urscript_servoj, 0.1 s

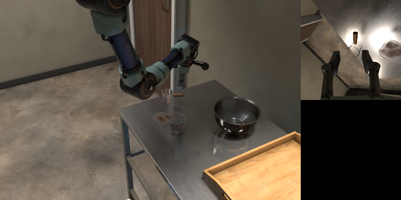R joints 71 13 89 17 -84 -118, 223 -438 163, 37 -18 -91, -67 63 -40, 48. Torso joints 471. Base. Camera -741 319 896, 70 -43 -57, -54 -84 -3
servoj([1.2405, 0.2243, 1.5462, 0.3012, -1.4673, -2.0661])
rq_move(128)
set_torso([0.471])
set_base([0.000, 0.000, 0.0000])

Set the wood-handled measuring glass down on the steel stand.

halt
